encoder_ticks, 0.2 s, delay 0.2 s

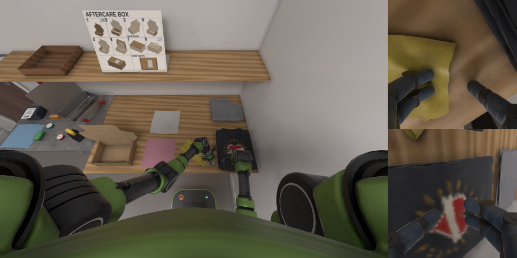R joints 9 -23 111 0 -87 -9, 395 -255 130, 64 0 -77, 77 0 64, 30, tips 0 -24 145, 12 23 147, -12 23 147. L joints -37 17 48 45 -76 68, 380 -110 19, -4 -5 -100, -68 -73 6, 41, tips 0 28 145, 12 -31 147, -12 -30 147. Torso joints 818. Base. Head 0 60. Camera 98 -1 1007, 50 0 -87, 0 -100 0
2146,1785,3306,2048,1052,1950,30,0,-24,145,12,23,147,-12,23,147,1627,2246,2597,2558,1179,2823,41,0,28,145,12,-31,147,-12,-30,147,818,0,0,2048,2049,2731

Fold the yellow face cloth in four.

2145,1785,3306,2048,1052,1951,30,0,-24,145,12,23,147,-12,23,147,1630,2198,2660,2496,1044,2701,48,0,32,145,12,-34,148,-12,-35,148,817,0,0,2048,2047,2731
